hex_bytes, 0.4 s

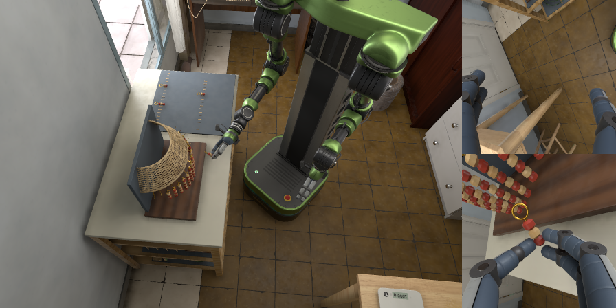R -74 1257 728, -63 59 -51, -4 63 78, 6, tips 0 -12 145, 12 13 147, -12 9 145. L 348 1317 575, -31 85 -43, 51 53 68, 126, tips 0 75 145, 12 -74 147, -12 -74 146. Base. Camera 1340, 0 86 51, 100 0 0

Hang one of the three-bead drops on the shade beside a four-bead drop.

7FA7F7805800800800FA18008008008008008008008008007FA7FC807800800800000800800800800800800800800800C55B9B800
